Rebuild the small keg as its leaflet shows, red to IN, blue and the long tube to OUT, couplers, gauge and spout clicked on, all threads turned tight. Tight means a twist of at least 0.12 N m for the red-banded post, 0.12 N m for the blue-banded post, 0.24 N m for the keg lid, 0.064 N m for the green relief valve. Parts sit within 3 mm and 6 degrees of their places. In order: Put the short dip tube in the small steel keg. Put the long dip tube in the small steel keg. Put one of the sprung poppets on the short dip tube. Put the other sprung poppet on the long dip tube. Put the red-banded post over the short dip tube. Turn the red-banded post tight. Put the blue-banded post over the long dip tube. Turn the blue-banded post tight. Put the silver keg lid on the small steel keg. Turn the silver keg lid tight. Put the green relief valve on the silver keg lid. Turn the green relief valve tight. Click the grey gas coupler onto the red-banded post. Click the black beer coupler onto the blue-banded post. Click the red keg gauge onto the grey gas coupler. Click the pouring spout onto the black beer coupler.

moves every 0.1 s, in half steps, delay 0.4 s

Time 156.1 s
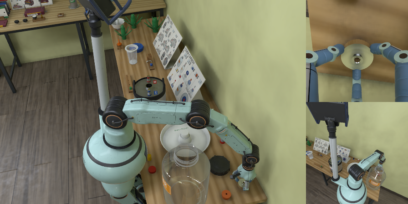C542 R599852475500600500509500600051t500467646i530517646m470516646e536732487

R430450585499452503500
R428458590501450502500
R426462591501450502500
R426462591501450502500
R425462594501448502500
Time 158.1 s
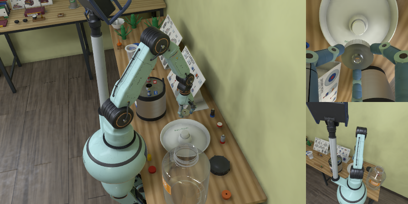C542 R524806567500600499400500499051t500467646i530517647m471517646e490669536

R426464596501450502500
R427468593501450502500
R426474596501448502500
R424480598501448502500
R423488599501450502500i481492493
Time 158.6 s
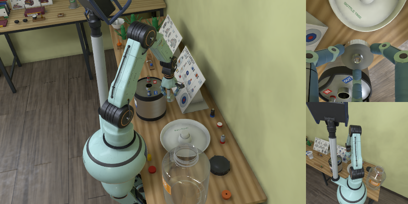C542 R502795594501600500414500449051t500467646i530517647m471517646e476666543

R424496596503452501500
R435504581503458501500
R449512563501464502500
R470522539501474502500
R486528520503484501500
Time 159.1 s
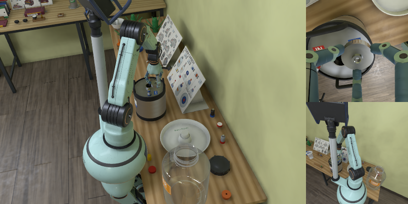C542 R483792618500600499443500418051t500467646i530517647m471517646e467670555

R494522507502492499500
R498512501
hold
hold
hold
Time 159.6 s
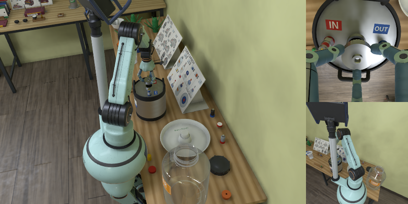C542 R475797627500600500462500407051t500467646i530517647m471517646e464676563

R501514502
R501528504
R501528504
R501520502
R500512500
R499512498
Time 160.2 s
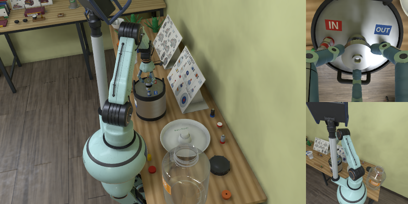C542 R475800627500600500462500407051t500467646i530517647m471517646e464677565

R500512500
R500512500
hold
hold
R502502499501548502500m518492494
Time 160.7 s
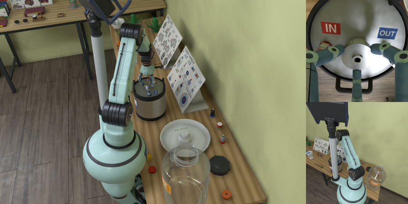C542 R476805628500600500462500407051t500467646i530517647m471517646e465680567

R502502499501596502500
R502502499500612500500
R502502499498616501500
R501502497498616501500
R501502497500614500500
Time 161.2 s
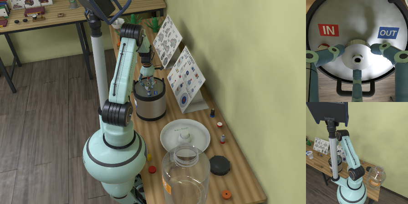C542 R476806628500600501433500426051t500468646i530517647m471518647e465680567

R501502497500614500500
R499502498501616502500
R499502498501616502500
R499500498500614500500
R499502498498616501500
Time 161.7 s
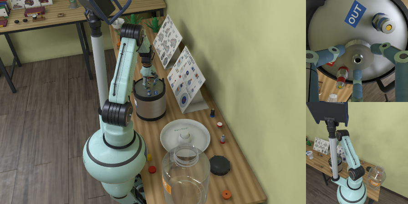C542 R476806627500600500403500524051t500468646i530518647m471518647e465680567

R498502501501616502500
R498500501501614502500
R498500501501614502500i481493494
R498502501500616500500t500511496i480492493
R498502501500616500500
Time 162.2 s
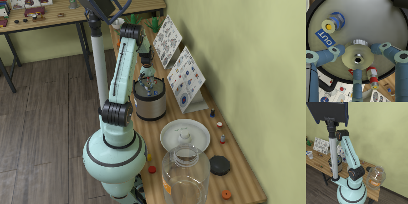C542 R476806627500600500466500594051t500468646i530518647m471518647e465680567

R499500503501616502500
R501500502501614502500
R501502502500616500500
R501502502500614500500
R501500502500616500500
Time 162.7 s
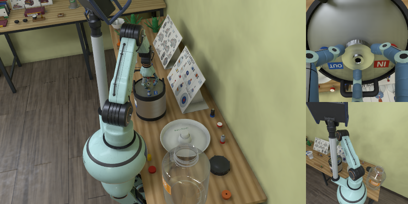C542 R475806627500600500574500567051t500468646i530518647m471518647e465680568

R501500502501616502500
R501500502500614500500
R503500501500616500500
R503500501502614499500
R503500501500606500500
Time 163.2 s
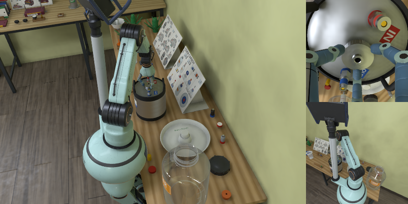C542 R475806627500600500594500465051t500468646i530518647m471518647e465680568

R503500501500566500500
hold
R500500500500504500500
hold
Rt500508498i485495496m514494496
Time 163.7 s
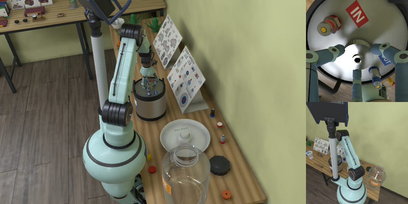C542 R475806628500600500528500404051t500468646i529518647m470517647e465680568

Rt500503499i495498499m505498499
Rt500499500i501500500m499501500
Rt500497500i503501500m497502500
Rt500496500i504502500m496502500
hold
Rt500497500
hold
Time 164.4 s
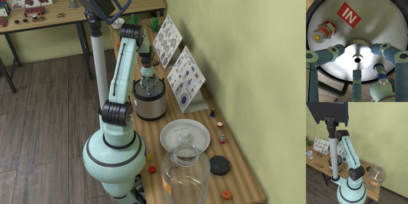C542 R475806628500600500526500403054t500467646i531518647m469518647e465680568

R500498500t500498501
R500486500
R500476500500492500500
R499482498500452500500t500499500
R501494497500408500500
R502500499500390500500
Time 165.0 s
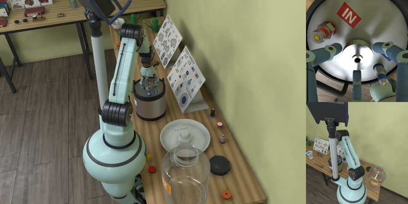C542 R475805628500600500526500403062t500461647i534520647m466520647e465680567

R500502500500386500500
R500500500500384500500
R500500500500386500500
R500500500502384499500
R500500500502384499500
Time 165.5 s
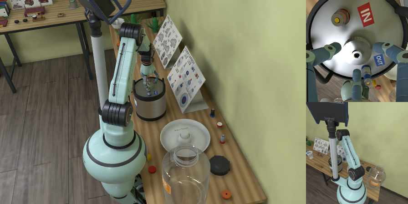C542 R476803627500600500587500451063t500460647i534520647m466520647e465679566

R500500500499386498500
R500500500499386498500
R500500500500386500500
R500500500500386500500
R500500500500384500500
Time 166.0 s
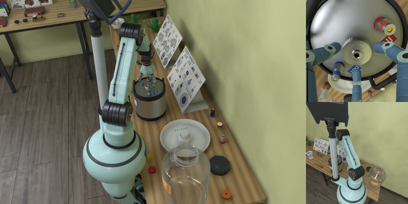C542 R476803627500600500589500545063t500460647i534520647m466520647e465678566

R500500500499384498500
R500500500499386498500
R500500500500386500500
R500500500500384500500
R500500500500386500500
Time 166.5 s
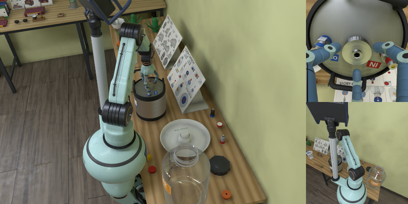C542 R476803627500600500502500600063t500460647i534520647m466520647e465678566

R500500500499384498500
R500500500499386498500
R500500500500386500500
R500500500500386500500
R500500500500386500500
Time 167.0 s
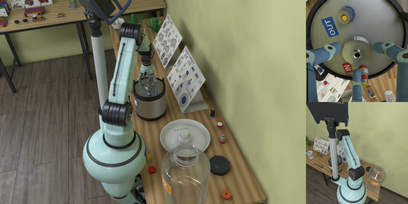C542 R476803627500600500408500538063t500460647i534520647m466520647e465678566

R500500500502384499500
R500500500502386499500
R500502500499394498500
R500514500500434500500
R500526500500476500500t500505500i495497500m505497500
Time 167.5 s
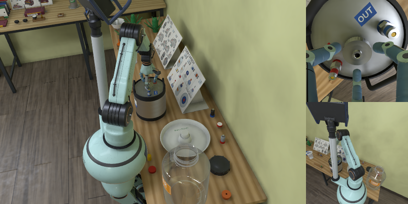C542 R476803628500600500423500436063t500460647i534520647m466520647e465678566

R500520500
R500506500t500505500
Rt500505500i495497500m501500500
Rt500503500i496497499m504498499
Rt500508498i490494497m511494497
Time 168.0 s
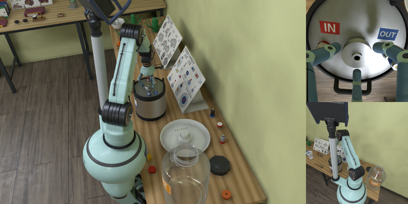C542 R475807627500600500465500406059t500463647i532519647m467519647e465680568

Rt500513496i484491494m518490494
Rt500514495i483490493m518489493
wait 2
R500500500500548500500
R500500500500596500500
R500500500500614500500
R500500500500614500500
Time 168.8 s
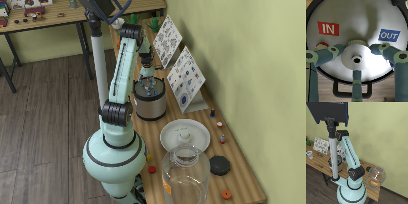C542 R476807627500600500465500407052t500466646i529517646m470517647e465680568

R500500500501616502500
R500500500501616502500
R500500500500616500500i482492494m516489494
R500500500500616500500
R500500500500616500500
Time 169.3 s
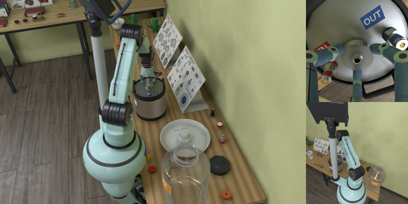C542 R475807627500600500405500469051t500466646i529516646m471518646e465680568

R501500502501616502500
R501500502501614502500
R500500500500614500500
R500500500500618500500
R502500499501616502500
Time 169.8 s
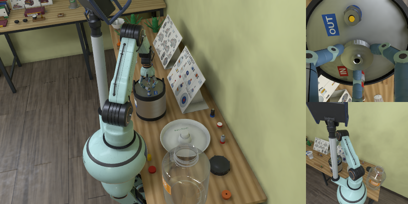C542 R475807627500600500437500578051t500466646i529517647m471517647e465680568

R503500501501614502500
R501500502500614500500
R500500500500614500500
R502500499501614502500
R502500499501616502500
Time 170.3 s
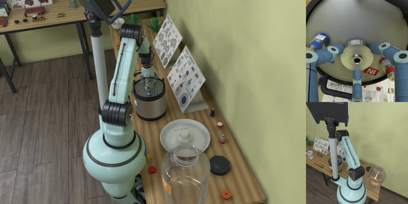C542 R475807627500600500529500596052t500466646i529517647m471517647e465681568

R502500499500616500500i482493494m515488494
R500500500500616500500
R500500500500614500500
R502500499500614500500
R500500500500616500500
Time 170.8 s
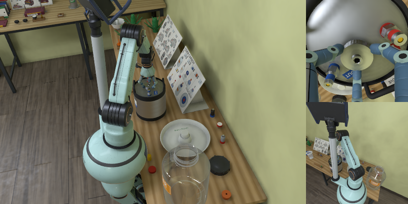C542 R475807627500600500598500519052t500466646i529516647m471517647e465681568

R500500500500614500500
R500500500500606500500
R500500500500568500500
hold
Ri484491494m517490494
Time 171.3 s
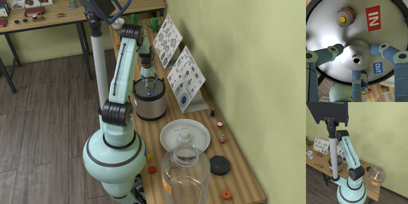C542 R476807627500600500554500416052t500466646i528517647m470516647e465681568

hold
Rt500510497i488493496m513492496
Rt500503499i496498499m504497499
Rt500499500i501501500m499500500
Rt500497500i503502500m497501500
Rt500496500i503502500m496502500
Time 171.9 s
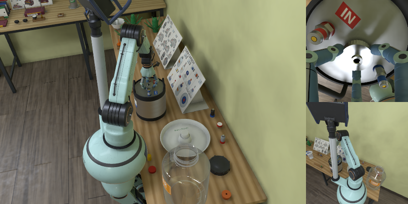C542 R476807627500600500526500404054t500465646i529518647m469517647e465681568

hold
Ri503502500
Ri502501500m500501500
R499496498i502500500
R499484498
R500476500500492500500
R500482500500452500500
R500494500500410500500
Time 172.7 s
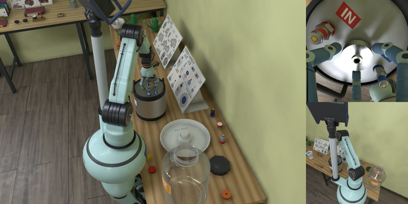C542 R476807627500600500527500404062t500461646i533520647m465519647e465681568

R500500500500390500500
R500502500500386500500
R500502500500386500500
R500500500500384500500
R500500500500384500500
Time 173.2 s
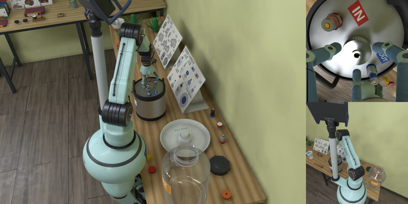C542 R475804627500600500567500426062t500461646i534520647m465520647e465679566

R500500500500384500500
R500500500500384500500
R500500500500386500500
R500500500500384500500
R500500500500384500500
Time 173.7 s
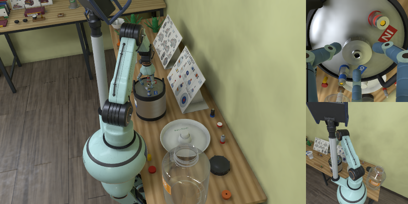C542 R475804627500600500597500524062t500461646i534520647m466520647e465679567

R501500502500386500500
R501500502500386500500
R500500500501386497500
R500500500501384497500
R500500500500382500500
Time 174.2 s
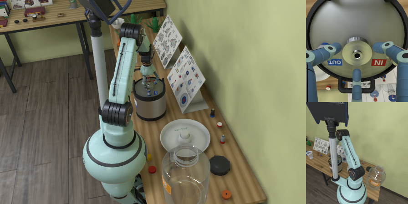C542 R475804627500600500513500599062t500461646i534520647m466520647e465679567

R500500500500386500500
R500500500499384498500
R500500500499386498500
R500500500500384500500
R500500500500386500500
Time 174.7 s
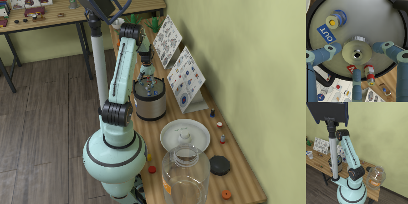C542 R476804627500600500425500566062t500461646i534520647m466520647e465679566

R500500500500384500500
R500500500500386500500
R500500500502384499500
R500502500502392499500
R499514498499432498500
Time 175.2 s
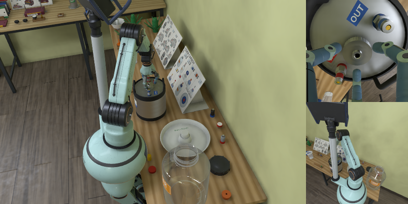C542 R475804627500600500411500455062t500461646i534520647m466520647e465679567

R500526500499478498500t500504500i495497500m505498500
R500520500
Rt500504500m505498500
Rt500504500i499500500m505497500
R500500500t500502500i496498499m504498499
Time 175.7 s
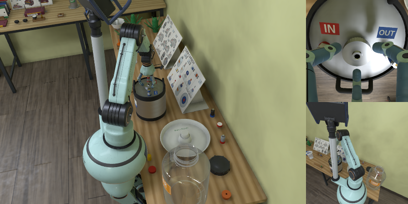C542 R475807627500600500465500406061t500462646i533519647m466519647e465681568

Rt500508498i489494496m511494496
Rt500513496i481489493m518490493
Rt500516495i479488492m520488492
Rt500515495
hold
Ri480490492m520489492
hold
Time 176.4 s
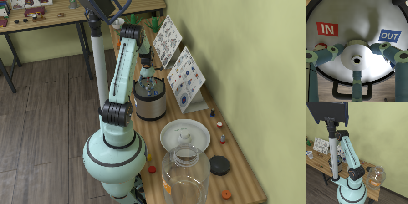C542 R475808627500600500464500407051t500466646i529516646m470517646e465681568

hold
R500500500501546502500
R500500500501594502500
R500500500500612500500
R500500500500612500500
R500500500500614500500
R500500500501612502500
R500500500501614502500
R501498502500610500500
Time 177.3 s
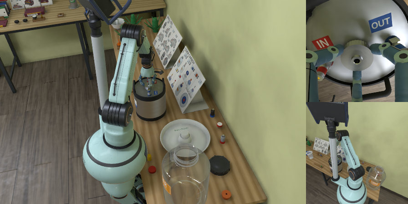C542 R475808627500600500409500458051t500466646i530516646m471517646e465681568

R501500502500612500500
R500500500501612502500
R500498500501614502500
R501500502500612500500
R501500502500612500500
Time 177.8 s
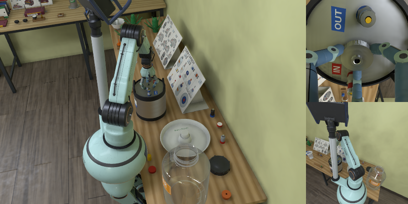C542 R475808627500600500413500549051t500467646i530516646m471517646e465681569

R500498500501612502500
R502498499501612502500
R502500499500614500500
R500500500500614500500
R500498500500612500500i479491492
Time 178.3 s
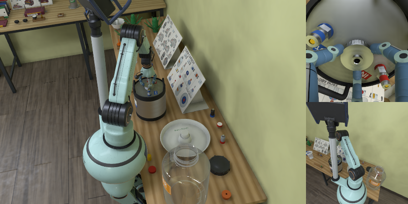C542 R475808627500600500510500599051t500466646i530516646m471517646e465681569

R502498499500612500500
R500500500500610500500
R500500500500604500500
R502498499500592500500
R501498502500578500500i478493493m516486493
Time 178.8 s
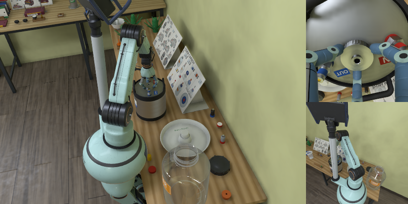C542 R475808627500600500587500549051t500466646i530516646m471517646e465681569

R501498502502564499500i476495492m514484493
R500500500500556500500
R499500498500546500500i478498493m512478492
R499500498500538500500i477500493m510475492
R499498498500530500500i476502493m508472492
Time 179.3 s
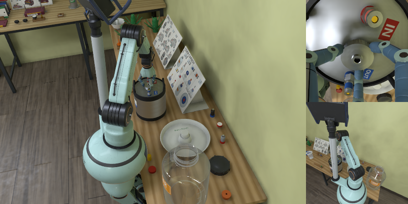C542 R475808627500600500594500467051t500466646i530513646m474522646e465681569

Ri477504494m508470492
R497500497500508500500
Ri483496494
hold
Rt500512496i488496496m508479494
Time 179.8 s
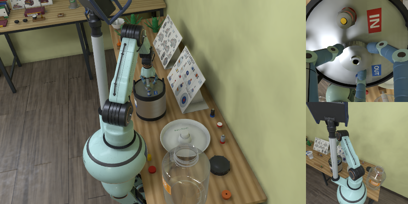C542 R476808628500600500578500438050t500465646i526517646m477525646e466681569

Rt500504499i496499499m503494499
Rt500499500i501501500m499501500
Rt500497500i502502500m497501500
Rt500496500i502502500m495501500
R497500499
Rt500499500i501501500m495500500
Rt500501500m495499501
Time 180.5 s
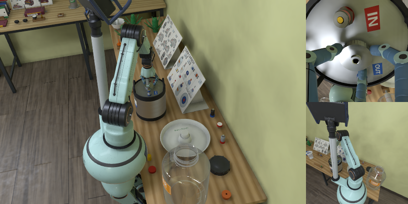C542 R476808627500600500577500436055t500463646i528518646m477527646e465681568

Rm494499501
R499494498
R499482498m495500500
R499462498m497502500
R499448498m499501500
R500454500i503501500m499499500
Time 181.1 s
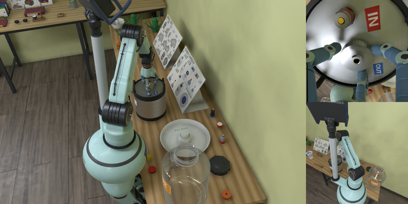C542 R476808628500600500577500436058t500461646i530520646m473526646e465681568

R500472500i504501500m498496500
Rt500499500i504500500m497495500
R500496500m497495500
hold
hold
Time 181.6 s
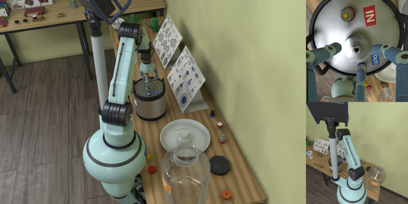C542 R476797627500600500577500436061t500461646i532520646m469525646e464676563

R500490500500492500500t500505500i496497500m504496500
R500480500500484500500t500511500i490494500m509494500
R498480501500482500500t500511500m509494500
R500486500500482500500t500511500i490494500m510494500
R501490502500486500500t500502500i498499500m503498500
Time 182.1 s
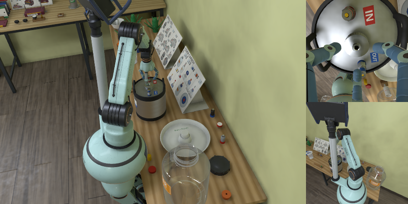C542 R476796627500600500578500438061t500461646i533519646m467520646e464675563

Rt500507498i492495497m509495497
R500498500t500501500i499499500m501499500
Rt500507498i492495497m508495497
Rt500501501i500500502m500500502
Rt500503499i496498499m504498499
